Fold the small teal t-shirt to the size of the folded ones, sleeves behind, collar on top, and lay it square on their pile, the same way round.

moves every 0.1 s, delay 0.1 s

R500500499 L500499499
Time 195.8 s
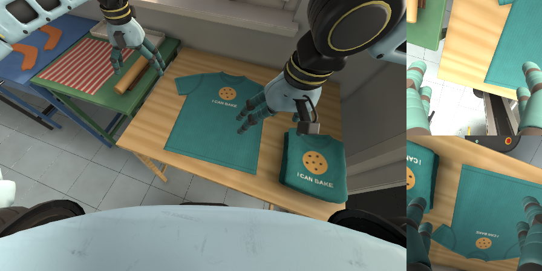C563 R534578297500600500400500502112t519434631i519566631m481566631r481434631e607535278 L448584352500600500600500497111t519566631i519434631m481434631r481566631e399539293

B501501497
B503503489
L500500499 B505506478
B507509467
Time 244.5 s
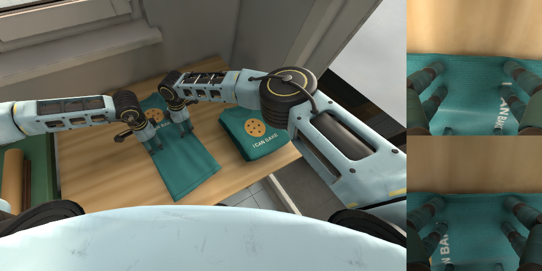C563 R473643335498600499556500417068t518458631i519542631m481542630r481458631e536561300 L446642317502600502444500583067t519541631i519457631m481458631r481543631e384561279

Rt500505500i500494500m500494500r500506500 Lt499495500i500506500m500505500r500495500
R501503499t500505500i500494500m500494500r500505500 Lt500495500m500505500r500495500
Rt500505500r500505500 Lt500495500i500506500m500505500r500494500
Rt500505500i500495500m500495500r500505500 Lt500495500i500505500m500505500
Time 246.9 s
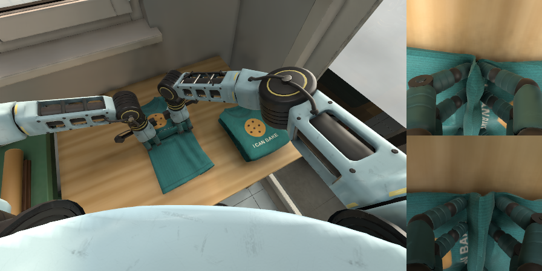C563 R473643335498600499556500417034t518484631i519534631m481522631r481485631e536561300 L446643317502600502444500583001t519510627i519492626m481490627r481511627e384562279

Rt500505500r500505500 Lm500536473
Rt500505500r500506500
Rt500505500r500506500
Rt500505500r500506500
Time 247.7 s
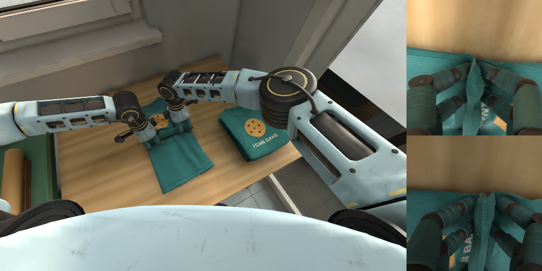C563 R473642335498600499556500417022t518496631i519534631m481522631r481495632e536561300 L446643317502600502444500583001t519510627i519492626m481490627r481511627e384562279

R501503499t500505497i500489499m500489497r500511495
Rt500517490i500468491m500470487r500527482
Rt500525481i500453478m500455472r500539465
Rt500525480i500456474m500454467r500540460
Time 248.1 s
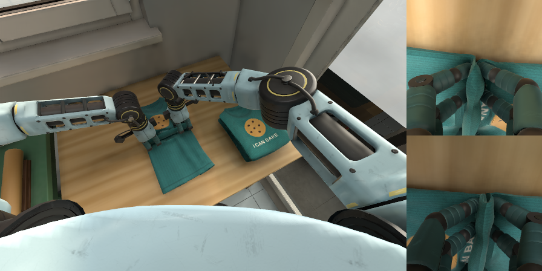C563 R473643335498600499556500417004t518503627i519523629m481518630r481500630e536561300 L446643317502600502444500583001t519510627i519492626m481490627r481511627e384562279

Ri500459476m500455468r500540461
Rt501523482
hold
R501503500
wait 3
Rm500454467
hold
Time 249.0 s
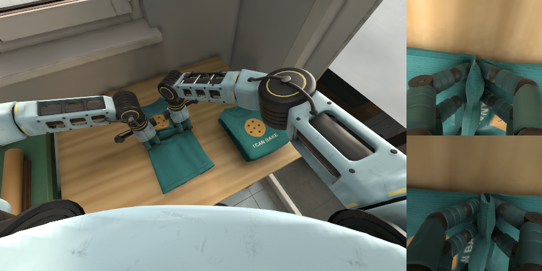C563 R473643335498600499556500417002t518504627i519522629m481519631r481501629e536562300 L446643317502600502444500583001t519510627i519492626m481490627r481511627e384562279

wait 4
R500498502501501500500 L500498500500501501500
R499493504502502501500 L499493502
R497487506 L498487504501502502500
R497482506502503502500 L497482505502503502500i500533476
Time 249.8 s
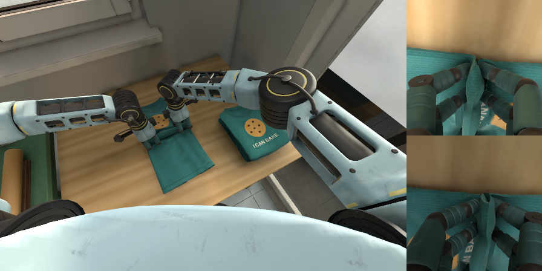C563 R472642336498600499555501417002t518504627i519522629m481519631r481501629e536561300 L446642318502600502444500583001t519510627i519492626m481490628r481511627e384561278

R497479506502503502500 L497478504502503502500
R497477507502503502500 L497476505502503502500
R497474508503503502500 L497475505502503502500t500475485
R497473508503503502500 L498474506503503502500
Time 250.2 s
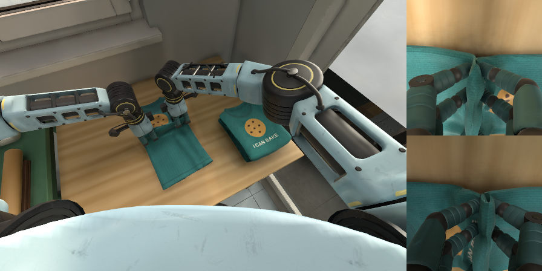C563 R471634339496600502552504415002t518504627i519522629m481519631r481501629e537557301 L444634320499600504448496585001t519510627i519492626m481490628r481511628e383558277

R498471507504502503500 L498472506504502502500
R498469506504501503500 L498470506505501502500m500536472
R498467506504501504500e507481503 L497468506505501502500
R498466506504500504500 L498467506505500502500r500463473
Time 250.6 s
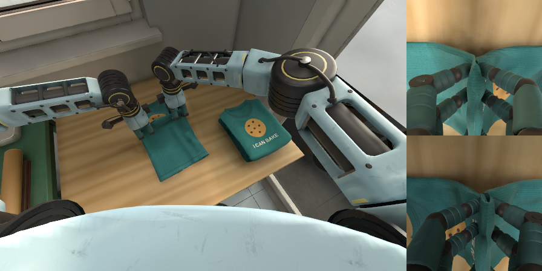C563 R470624341493600507551509414002t518504627i519521629m481519631r481501629e539552302 L443624322498600509449491586001t519510628i519492626m481491628r481511628e381555276

R499465506505500504500 L498466506505500503500
R500464505505500504500 L500466505505500503500
R502464503505500504500 L502466504505500503500i500533475r500463472
R503464503504500503500 L503465504505501502500
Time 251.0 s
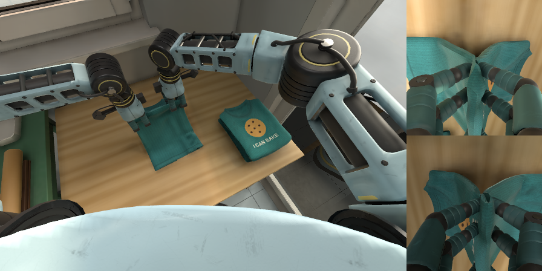C563 R469614343489599511550515415002t518504627i519521629m481519631r481501629e542547302 L442614324495599514450485585001t519510628i519492626m481491628r481511628e381553276

R505465503504501503500 L505466503505501502500
R506466503504501503500e511481499 L505466503505501502500e502487506
R507467503504501503500 L506468503504501502500
R508467503504500503500 L507468503504501502500m500536472
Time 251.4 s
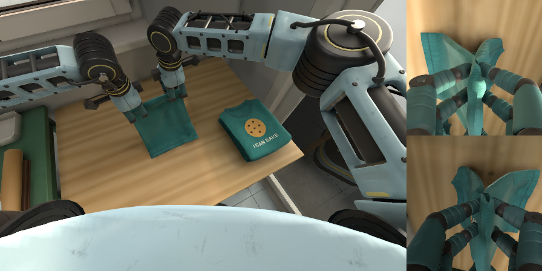C563 R470601345485597517549522416002t518503627i519521629m481519631r481501629e547539302 L444602326493598521451479584001t519510628i519492626m481491628r481511628e381548276

R508468502503500502500 L508470503504501502500
R509470502503500502500 L509471503504500502500
R509472502503501502500 L509473503503500502500
R509474502503501502500 L509474503503500502500
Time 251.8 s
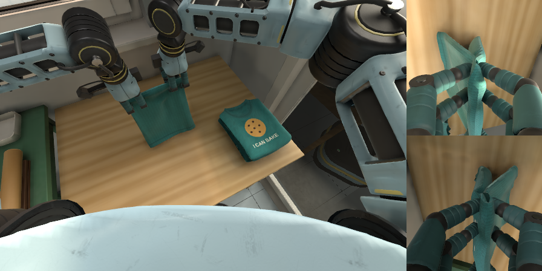C563 R473591346483596520548526416002t518503627i519521629m481519631r481501629e551534302 L446592327491597525452474584001t519510628i519493626m481491628r481511628e383545279

R509475501503501502500 L508476502503501502500
R509477501503500502500 L509478502503501502500
R509480500e510489497 L508480501
R508482500502500502500 L508483500502500501500t500474484
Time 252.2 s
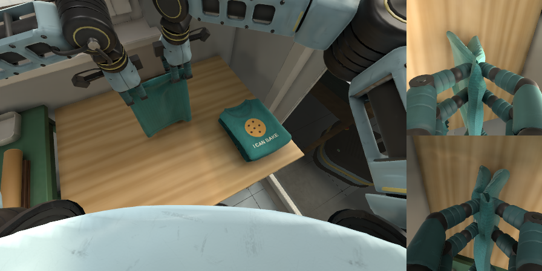C563 R475584347481595523547530417002t518503627i519521629m481519631r481501629e554532301 L448586328490596527453471583001t519510628i519493626m481491627r481511628e385543281

R506488499 L505488500502500501500
L503494499
hold
L501499499
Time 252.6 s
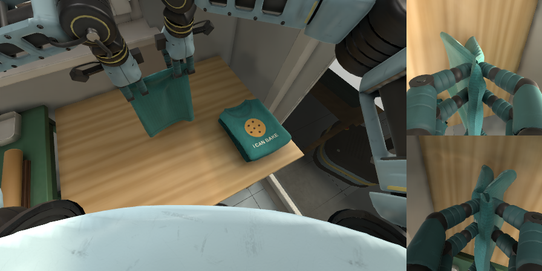C563 R476581347480595524547531417002t518503627i519521629m481519631r481501629e557529301 L449582328489595529453469583001t519510628i519493626m481491627r481511628e386541282

hold
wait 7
R507499502501500500500 L506499502
R512498505501500501500 L512499505501501501500
R518498509502501501500 L518498509502501501500
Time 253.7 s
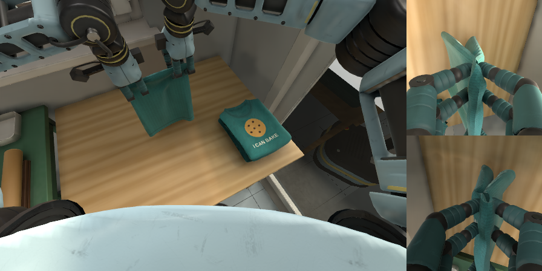C563 R477581347480595525547531417002t518503627i519521629m481519631r481501629e557529301 L450582329489595529453469583001t519510628i519493626m481491627r481511628e387541283

R521498511502501501500 L521498511
R524498512502501501500 L523498512503500501500
R526498512502500501500 L525498512503500501500
R528498513503500502500 L527498513503501501500e526494519
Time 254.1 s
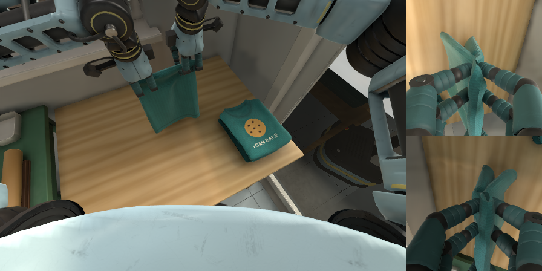C563 R484580351479594527546533418002t518503627i519521629m481519631r481501629e564530300 L457582333488594531454467582001t519510628i519493626m481491627r481511628e394540290

R530498514 L530498515503501501500e527494519
R532498515503501502500 L532498516503501501500e530494519
R534498516503501501500 L533499516504501501500e533495519
R535499516504501501500 L534499516504501502500
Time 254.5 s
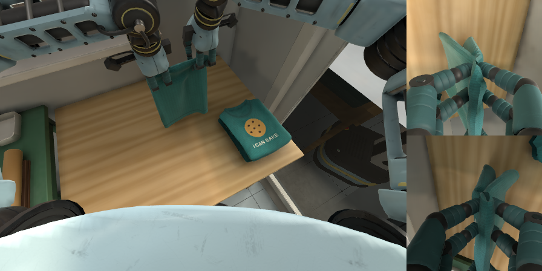C563 R492580356478593529545536419002t518503627i519521629m481519631r481501629e569531300 L465581338487593533455465582001t519510628i519493626m481491627r481511628e401538294

R536499516504501501500 L535499517504501502500
R537499516503501502500e523504494 L536499517504501501500m500536472
R537499517e521504493 L537499517
R537500517502500501500e518503494 L537500517503501500500
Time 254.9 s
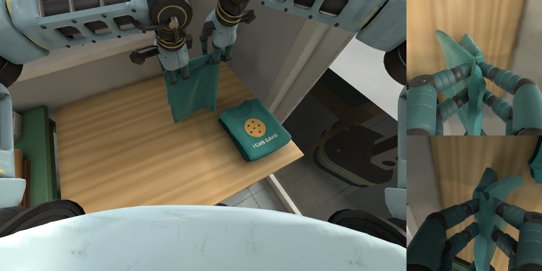C563 R505580363476591533544540420002t518503627i519521629m481519631r481501629e579532297 L477581345485592537456461581001t519510628i519493626m481491627r481512628e415537301

R536501516 L536500516
R536501516502500501500 L535501515502500501500
R535501514 L535501514r500462471
R534501514 L534501514502500500500
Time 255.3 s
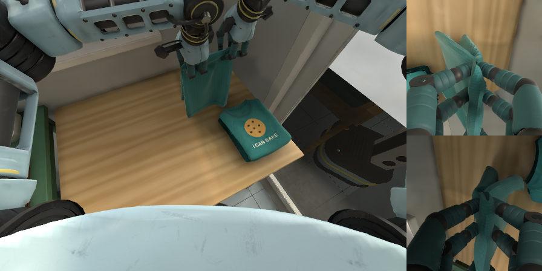C563 R517580368475591534544542421002t518503628i519521629m481519631r481502629e585534295 L489581350484591538457459580001t519510628i519493626m481491627r481512628e428536304

R533501513 L532502513502501500500
R530502512501500500500m500453466 L530502512502501500500
R528501511 L528502511502501500500
R526501509502501500500 L526502510
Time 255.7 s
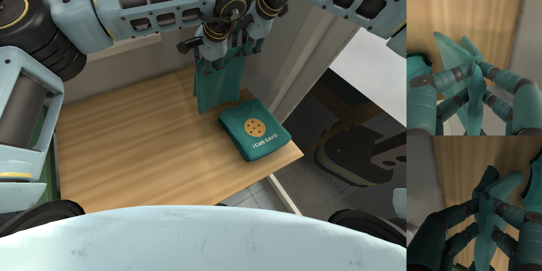C563 R526581373475590535544543421002t518503628i519521629m481520631r481502629e588536294 L499582355484591539457458580001t519510628i519493626m481491627r481512628e436537305

R524501508 L524502508502500500500
R521501507 L521501507
R518501506 L518501506
R512501504 L511500504
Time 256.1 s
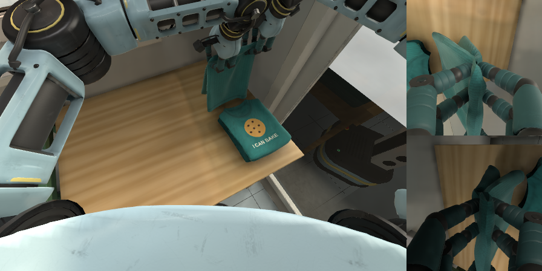C563 R535581376475590536543544421002t518503628i519521629m481520631r481502629e591538292 L508583358483590540457457579001t519510628i519493626m481491627r481512629e448538304

hold
hold
L499499499
hold
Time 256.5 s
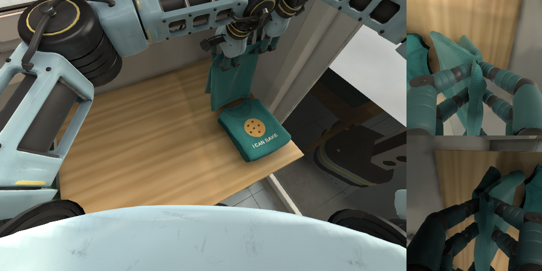C563 R538582377475590536543544421002t518503628i519521629m481520631r481502629e591538292 L510583359483590540457456579001t519510628i519493626m481491627r481512629e450538304

hold
hold
hold
R497498498500500501500 L497499498
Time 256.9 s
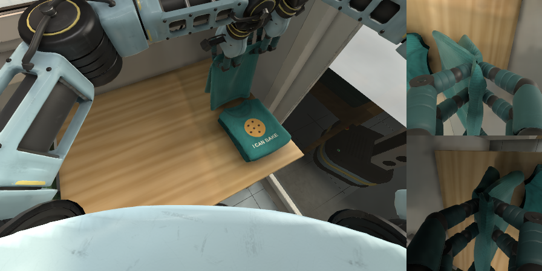C563 R538582377475590536543544421002t518503628i519521629m481520631r481502629e592538292 L510583359483590541457456579001t519510628i519493626m481491627r481512629e450538304

hold
hold
hold
hold
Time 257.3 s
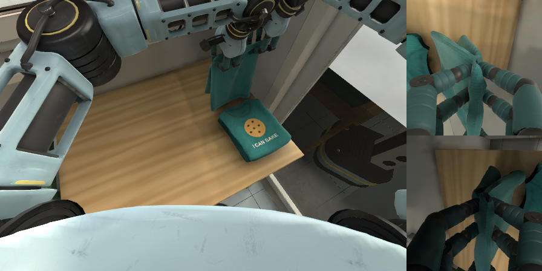C563 R537581377474590536543544421002t518503628i519521629m481520631r481502629e592538292 L510583359483590541457456579001t519510628i519493626m481491627r481512629e449538304

hold
hold
hold
hold
hold
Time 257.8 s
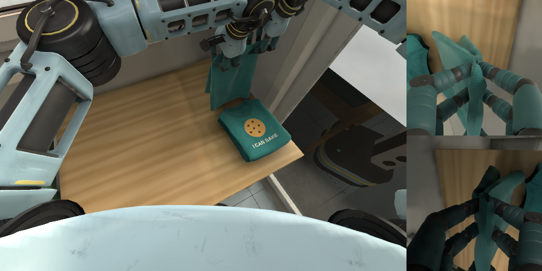C563 R537581377474590536543544421002t518503628i519521629m481520631r481502629e592538292 L510583359483590541457456579001t519510628i519493626m481491627r481512629e449538304

hold
L499500498
R501501496 L501501495
R502502492e504499498 L502503492
R504503489500499499500e507498495 L504504489
R506504487 L505504487
